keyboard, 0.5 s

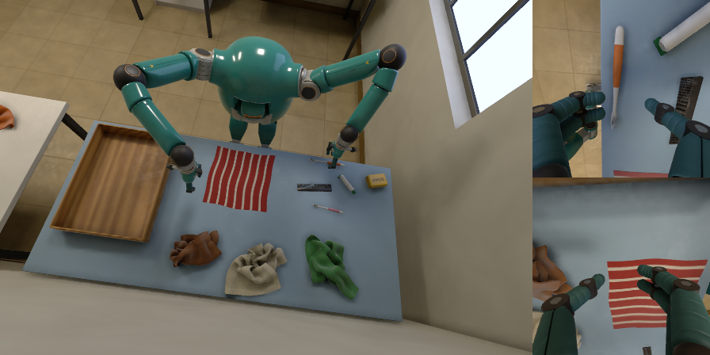R -200 965 364, 0 100 1, 12 -1 99, 45, tips 0 -32 145, 12 30 146, -12 30 146. L 426 1060 542, -1 100 -1, -10 -1 -99, 51, tips 0 41 140, 12 -28 131, -12 -28 131. Base. Camera 1117, 9 92 38, 99 -10 0

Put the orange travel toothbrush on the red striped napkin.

R> x1 L> d6 f6 w1 x21 thumb 0 -14 -7 index 0 2 0 middle 0 1 0
